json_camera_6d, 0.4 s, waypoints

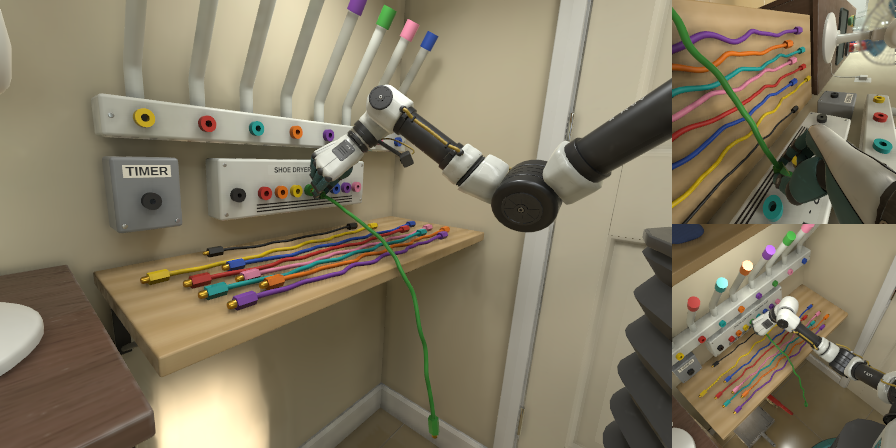R -34 -73 746, -41 54 73, -66 38 -65, 2, tips 15 36 123, 16 60 125, 7 45 63, -10 43 55, -22 42 50. Base. Camera 979, 3 -98 -20
{"arm": {"position": [-0.034, -0.073, 0.746], "rotation": [0.629, 0.750, -0.206, -0.662, 0.377, -0.648], "gripper": 0.002, "thumb": [0.015, 0.036, 0.123], "index": [0.016, 0.060, 0.125], "middle": [0.007, 0.045, 0.063], "ring": [-0.010, 0.043, 0.055], "little": [-0.022, 0.042, 0.050]}, "base": [0.000, 0.000, 0.000]}

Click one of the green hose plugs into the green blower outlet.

{"arm": {"position": [-0.034, -0.072, 0.747], "rotation": [0.628, 0.751, -0.206, -0.664, 0.378, -0.645], "gripper": 0.000, "thumb": [0.018, 0.067, 0.108], "index": [0.023, 0.027, 0.108], "middle": [0.007, 0.045, 0.062], "ring": [-0.010, 0.043, 0.055], "little": [-0.022, 0.042, 0.050]}, "base": [0.000, 0.000, 0.000]}
